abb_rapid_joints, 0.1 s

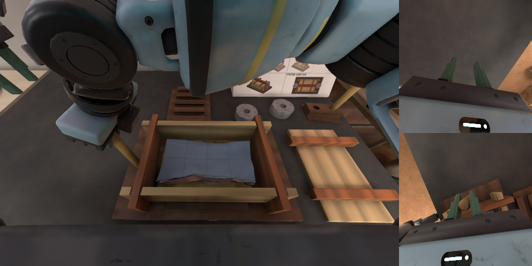R joints 142 -1 -87 100 97 -65 24, 384 184 171, 7 44 -90, 98 -17 -1, 19. L joints 142 64 -83 93 99 -112 -60, 509 416 213, -1 -1 -100, -100 2 1, 40. Torso joints 267. Base. Head 0 55. Camera 228 0 406, 57 0 -82, 0 -100 0
T_ROB_R: MoveAbsJ [142.4,-1.4,-86.9,100.1,97.0,-65.2,24.3], vmax, fine, tool0;
T_ROB_R: g_MoveTo 19.0;
T_ROB_L: MoveAbsJ [141.8,64.0,-82.8,92.7,99.4,-111.5,-59.9], vmax, fine, tool0;
T_ROB_L: g_MoveTo 40.4;
Set_torso [267.0];
Set_base [0.0,0.0,0.0];
Set_head [-0.1,55.0];

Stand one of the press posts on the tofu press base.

T_ROB_R: MoveAbsJ [142.8,-1.4,-88.0,100.4,97.1,-64.0,24.5], vmax, fine, tool0;
T_ROB_R: g_MoveTo 0.0;
